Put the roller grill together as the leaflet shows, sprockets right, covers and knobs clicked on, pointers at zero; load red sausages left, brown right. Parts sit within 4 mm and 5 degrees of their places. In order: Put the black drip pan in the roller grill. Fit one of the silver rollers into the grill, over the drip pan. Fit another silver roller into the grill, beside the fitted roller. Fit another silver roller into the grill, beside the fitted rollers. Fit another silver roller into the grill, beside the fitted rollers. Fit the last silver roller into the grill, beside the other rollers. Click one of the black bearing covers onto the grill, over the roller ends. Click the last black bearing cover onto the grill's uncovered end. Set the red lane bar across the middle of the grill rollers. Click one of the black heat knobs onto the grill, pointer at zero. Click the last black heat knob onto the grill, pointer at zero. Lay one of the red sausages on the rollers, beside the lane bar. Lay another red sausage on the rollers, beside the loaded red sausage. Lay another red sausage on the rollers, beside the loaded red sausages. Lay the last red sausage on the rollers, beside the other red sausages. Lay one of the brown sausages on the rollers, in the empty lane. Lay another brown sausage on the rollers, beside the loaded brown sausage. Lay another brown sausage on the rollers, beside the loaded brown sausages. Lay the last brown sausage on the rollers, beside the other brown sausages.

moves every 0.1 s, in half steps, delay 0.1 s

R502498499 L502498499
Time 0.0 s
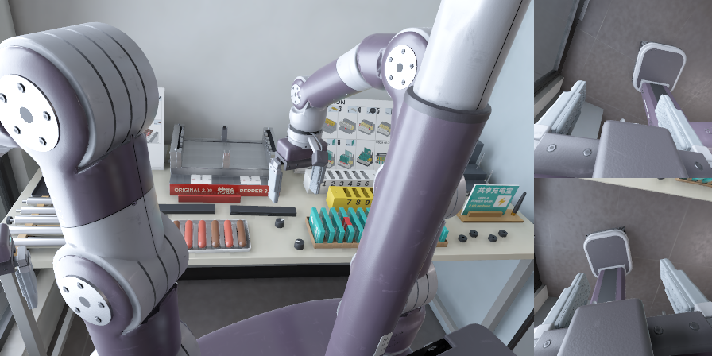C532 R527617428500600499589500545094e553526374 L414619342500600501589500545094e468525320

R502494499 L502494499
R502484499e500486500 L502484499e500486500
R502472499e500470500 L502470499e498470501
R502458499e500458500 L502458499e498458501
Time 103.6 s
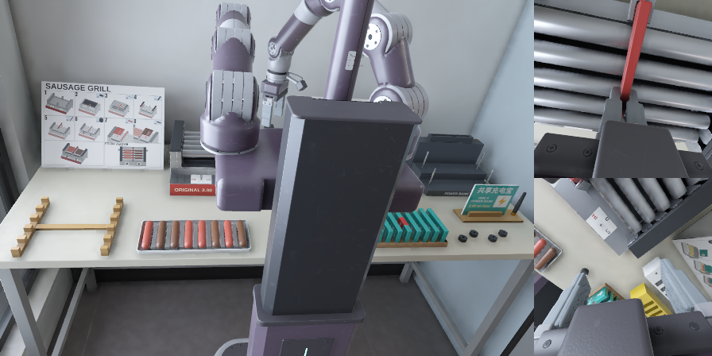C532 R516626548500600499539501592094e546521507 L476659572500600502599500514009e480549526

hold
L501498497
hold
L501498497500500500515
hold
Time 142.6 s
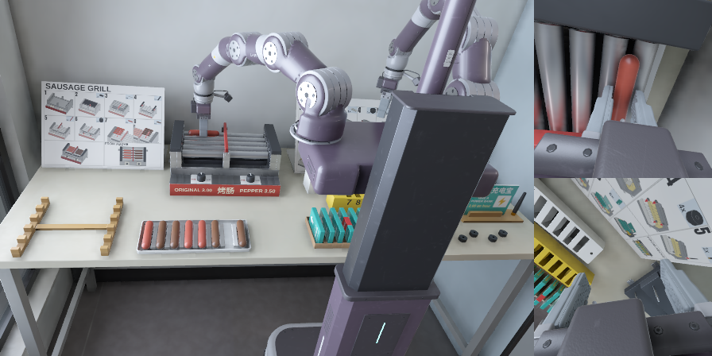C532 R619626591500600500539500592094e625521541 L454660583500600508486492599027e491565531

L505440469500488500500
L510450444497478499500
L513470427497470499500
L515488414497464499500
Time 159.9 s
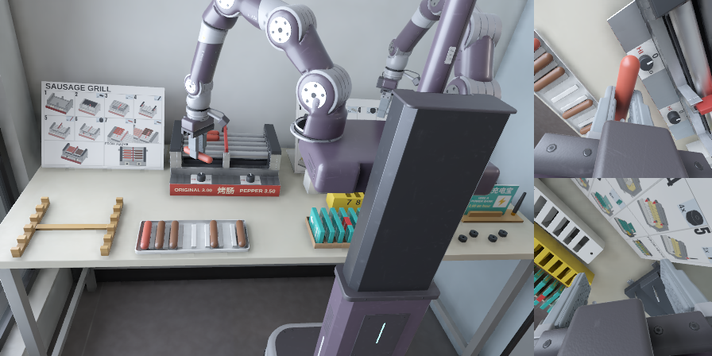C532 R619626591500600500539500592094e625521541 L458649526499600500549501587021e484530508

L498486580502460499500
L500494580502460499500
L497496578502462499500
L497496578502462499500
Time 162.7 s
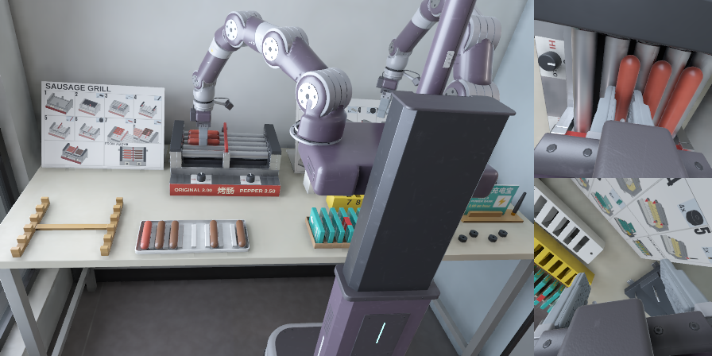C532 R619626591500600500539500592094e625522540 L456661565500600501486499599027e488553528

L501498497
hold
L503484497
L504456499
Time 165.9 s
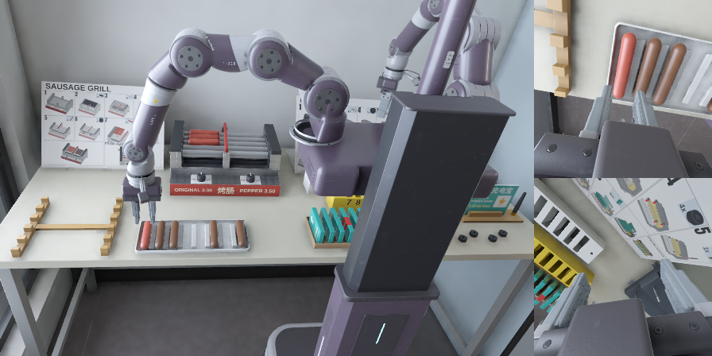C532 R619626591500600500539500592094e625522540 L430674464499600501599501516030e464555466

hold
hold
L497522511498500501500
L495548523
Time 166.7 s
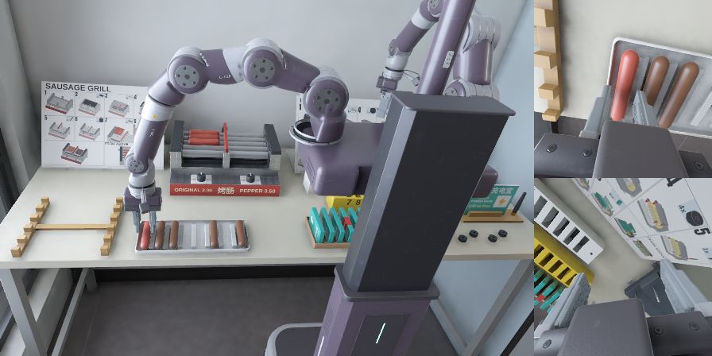C532 R619626591500600500539500592094e625522540 L429687468500600500599500517030e462568468

L501516497
L501504497
hold
hold
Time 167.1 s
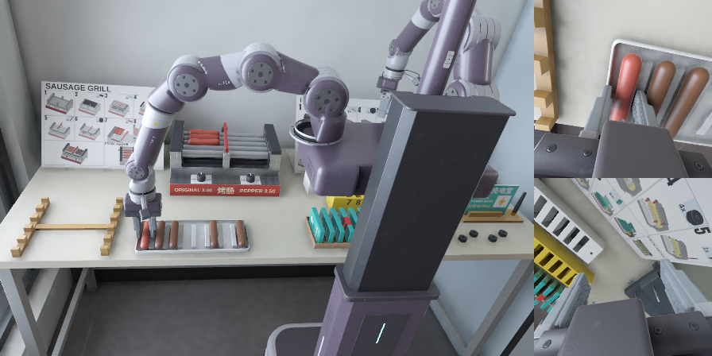C532 R619626591500600500539500592094e625522540 L429689468499600500599501517030e462571468

hold
L504498499500500500488
hold
hold
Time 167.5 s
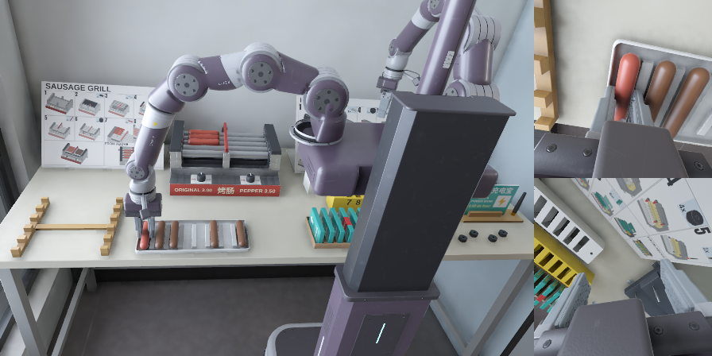C532 R619626591500600500539500592094e625522540 L429689468499600500599501517021e462571468

hold
L502498499
hold
hold
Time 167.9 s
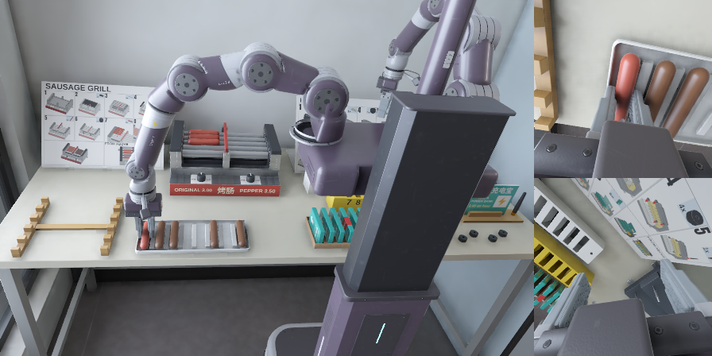C532 R619626591500600500539500592094e625522540 L429689468499600500599501517021e462571468

hold
hold
L502472499
L503446503
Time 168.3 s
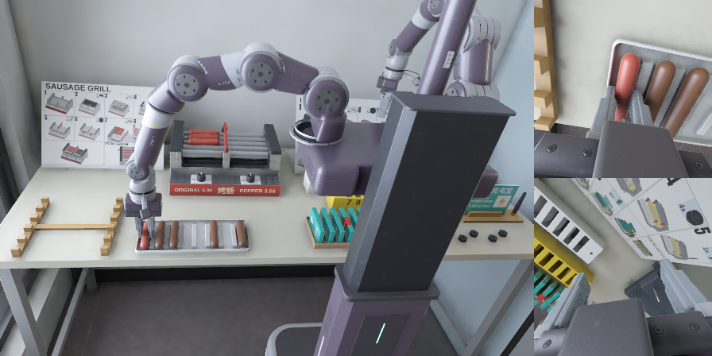C532 R619626591500600500539500592094e625522540 L429688468499600500599501517021e462569468

L507432517500492500500
L513434536500482500500
L517442555500472500500
L522450571500464500500
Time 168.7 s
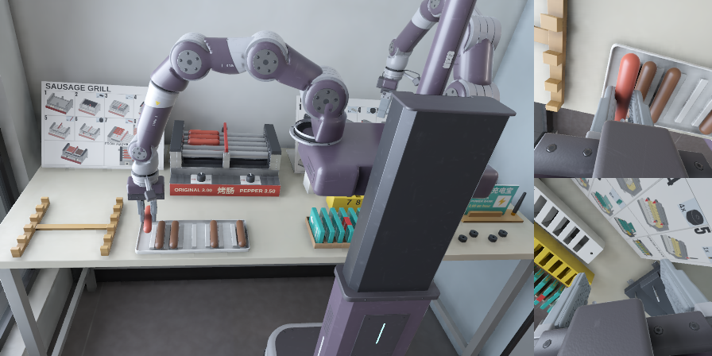C532 R619626591500600500539500592094e625522540 L431675475498600500596502528021e464556474

L524456576502460499500
L524456576502460499500
L526456576501462497500
L526454576502462499500
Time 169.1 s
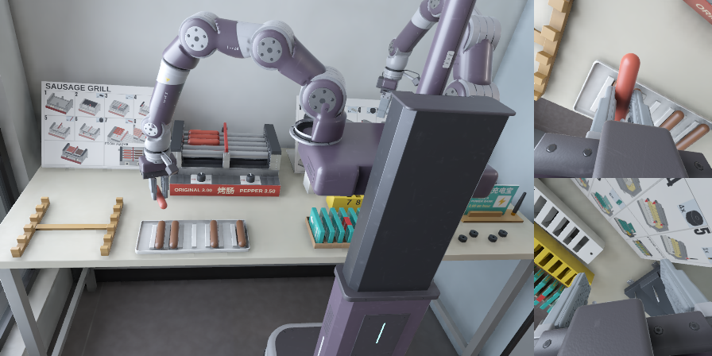C532 R619626591500600500539500592094e625522540 L436666491499600500585501553021e468547485

L526456576502460499500
L527456578502460499500
L524456576502460499500
L525454578502460499500
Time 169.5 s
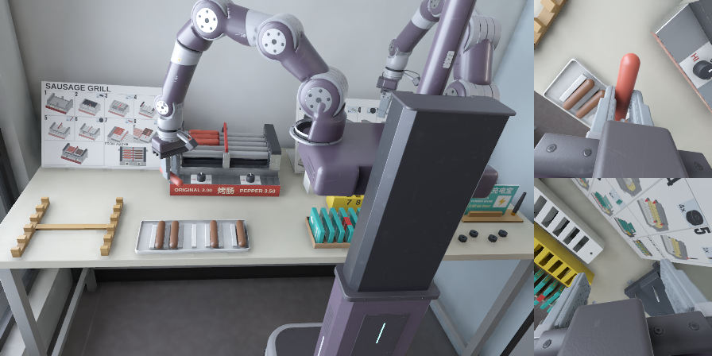C532 R619626591500600500539500592094e625522540 L442657507499600500566501575021e474539495

L527454578501460497500
L526456576499460498500
L524462576500462500500
L525472578502462499500
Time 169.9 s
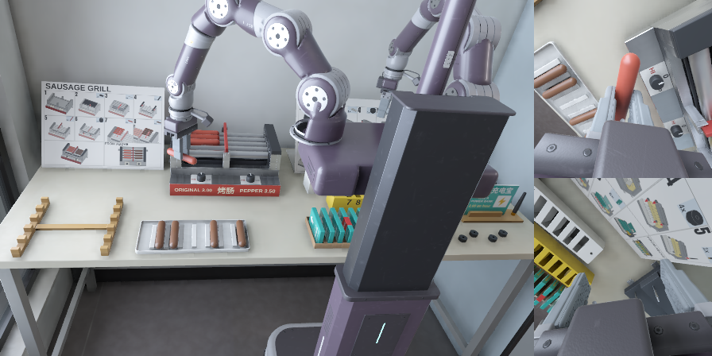C532 R619626591500600500539500592094e625522540 L447649523499600499543501590021e481534504

L525482578502460499500
L526492576502460499500
L525498574502462499500
L525498574502462499500
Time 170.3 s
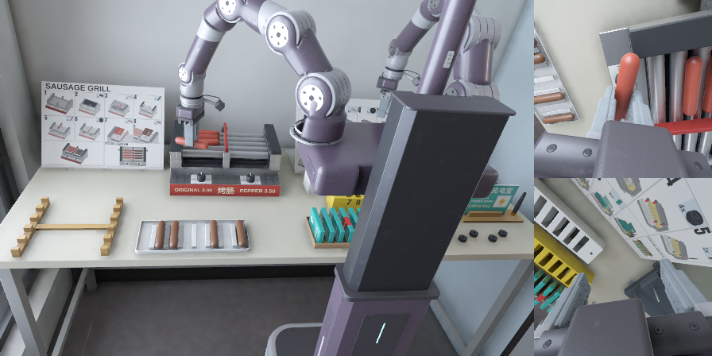C532 R619626591500600500539500592094e625522540 L452647539500600500516500599021e486535513

L523496574503462501500
L525498572503464501500
L520502557502470499500
L514506538500480500500
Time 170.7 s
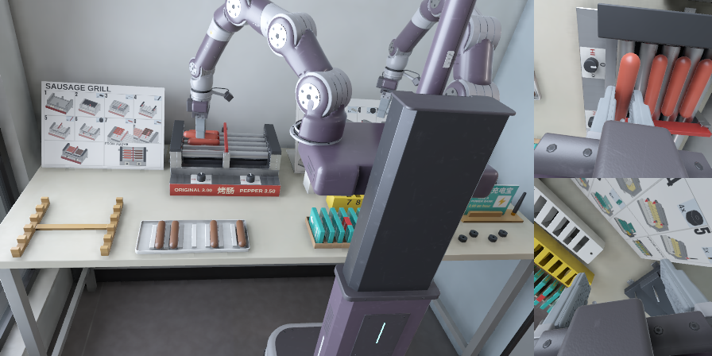C532 R619626591500600500539500592094e625522540 L457648553500600500490500600021e489538521

L508506518500490500500
hold
hold
hold
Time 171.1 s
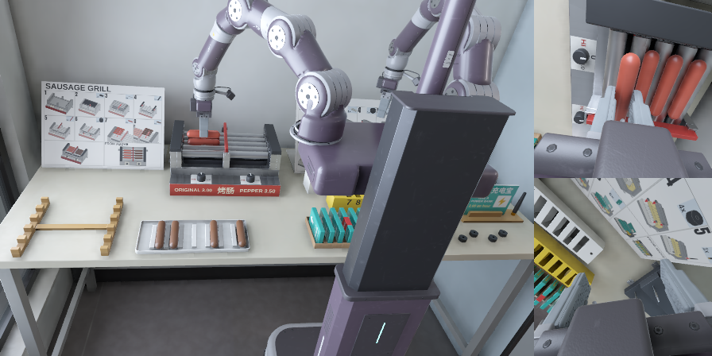C532 R619626591500600500539500592094e625522540 L458649556500600500486500599021e490540522

hold
hold
hold
hold
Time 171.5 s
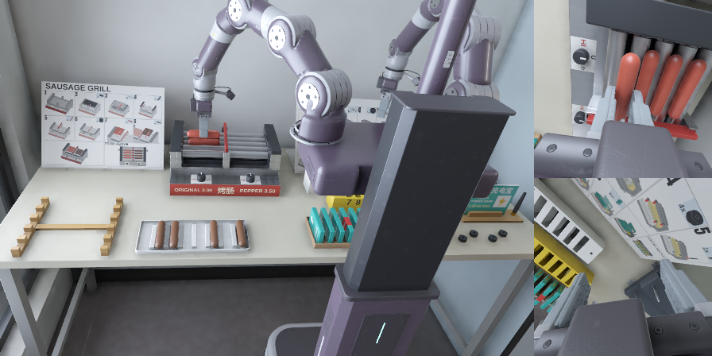C532 R619626591500600500539500592094e625522540 L458649556500600500486500599021e490540522

hold
hold
hold
hold
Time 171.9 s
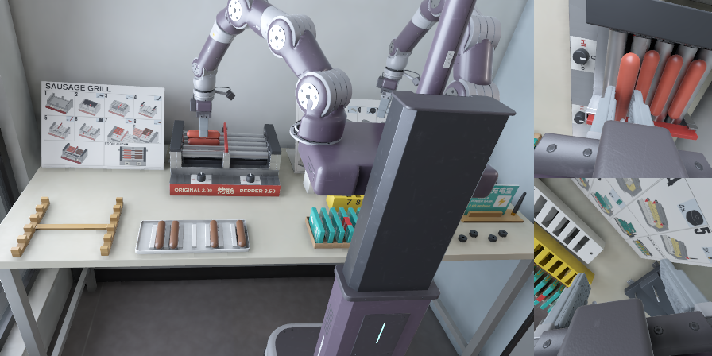C532 R619626591500600500539500592094e625522540 L458649556500600500486500599021e490540522

L503516497503500501500
L503536497
L503542497
L503534497
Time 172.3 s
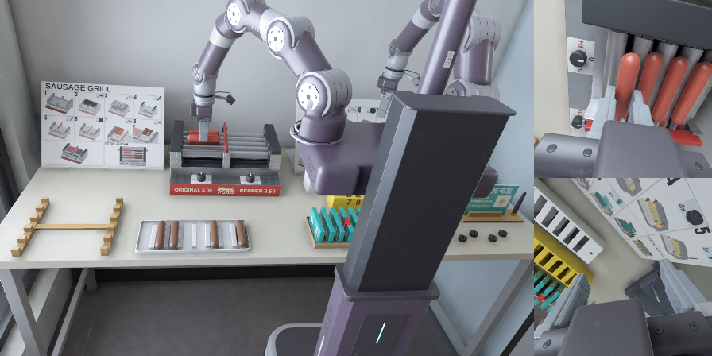C532 R619626591500600500539500592094e625522540 L458655556500600501486499599021e489544523

L503528497
L501524497503500501500
L501514497
hold
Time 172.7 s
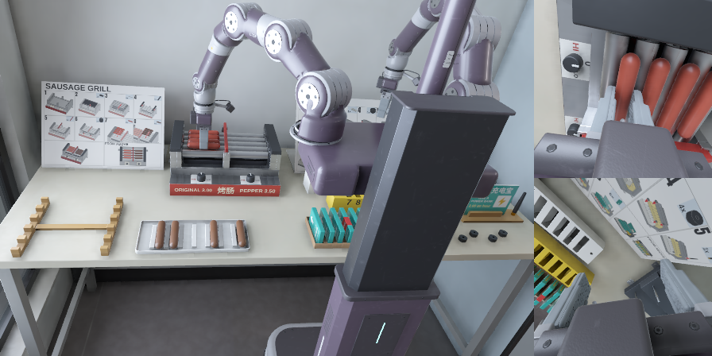C532 R619626591500600500539500592094e625522540 L458660556499600502486498599021e488548524

L502498499
hold
L504498499500500500506
hold
